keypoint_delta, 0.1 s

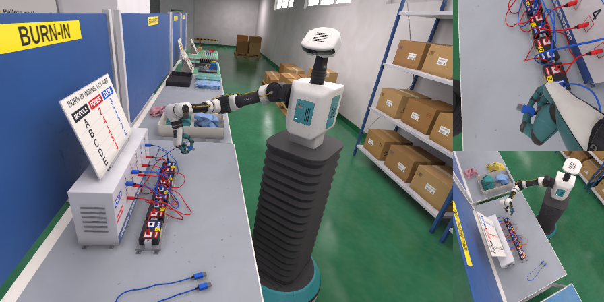R -140 657 1317, 66 70 26, -38 62 -69, 4, tips 19 33 107, 18 58 108, 7 45 62, -10 43 55, -22 42 50. Base. Camera 1619, 3 44 90, 100 -8 0

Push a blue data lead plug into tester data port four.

R500500500497503497501498503t500508495i502491495m500499500r500500500l500500500 B541548462
